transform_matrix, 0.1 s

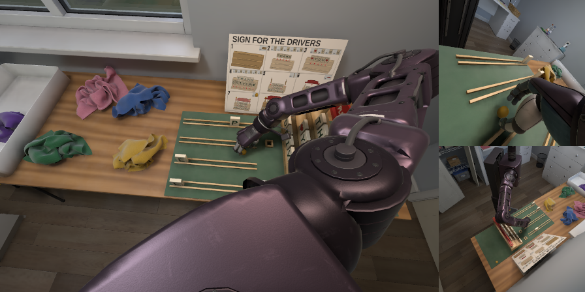R 289 -269 48, 0 0 -100, 12 99 0, 34, tips 13 16 104, 20 62 105, 6 63 105, -8 34 55, -18 33 50. Base. Head -32 64. Camera 102 -36 654, 37 -23 -90, -53 -85 0
matrix: -0.993 0.116 0.000 0.289 0.116 0.993 -0.004 -0.269 -0.001 -0.004 -1.000 0.048; gripper: 0.034; thumb: 0.013 0.016 0.104; index: 0.020 0.062 0.105; middle: 0.006 0.063 0.105; ring: -0.008 0.034 0.055; little: -0.018 0.033 0.050
base: 0.000 0.000 0.000
head: -0.559 1.116

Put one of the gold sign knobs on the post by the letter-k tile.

matrix: -0.993 0.116 0.000 0.290 0.116 0.993 -0.004 -0.269 0.000 -0.004 -1.000 0.036; middle: 0.005 0.062 0.105; little: -0.017 0.033 0.049
